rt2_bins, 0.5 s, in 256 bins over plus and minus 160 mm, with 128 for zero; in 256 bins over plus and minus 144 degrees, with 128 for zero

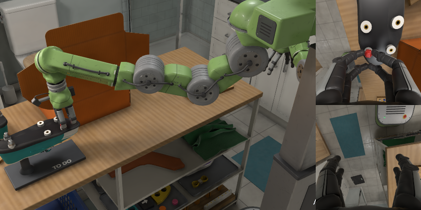R 416 -342 114, 0 0 -100, 0 100 0, 126, tips 18 -74 147, 18 74 147, -18 74 147, -18 -74 147. L 375 699 185, 0 -7 -100, 100 0 0, 14, tips 20 14 146, 18 -16 147, -18 -6 143, -18 6 143. Base. Camera -639 887 982, 71 -38 -59, -47 -88 1

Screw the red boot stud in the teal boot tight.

0 128 128 128 128 128 128 0 128 128 128 128 128 128 128 128 128 128 128 128 128 127 131 128 128 128 222 129 136 130 128 115 133 128 123 130 128 133 130 128 128 128
